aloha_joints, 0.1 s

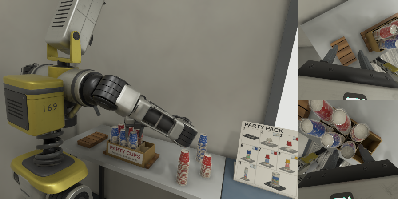R joints 50 42 -66 124 -123 85 23, 373 -89 149, 19 24 -95, 77 -64 -1, 63. L joints 78 71 -88 125 -107 62 22, 416 227 198, 34 -23 -91, -57 -82 0, 63. Torso joints 467. Base. Camera -374 -617 555, 84 50 -22, 52 -85 7
[1.364, 1.240, -1.535, 2.183, -1.873, 1.083, 0.386, 0.57, 0.872, 0.727, -1.148, 2.172, -2.154, 1.489, 0.403, 0.57, 0.467, 0.000, 0.000, 0.000]

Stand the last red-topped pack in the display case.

[1.364, 1.240, -1.535, 2.183, -1.873, 1.084, 0.387, 0.57, 0.941, 0.747, -1.070, 2.239, -2.060, 1.594, 0.509, 0.60, 0.467, 0.000, 0.000, 0.000]
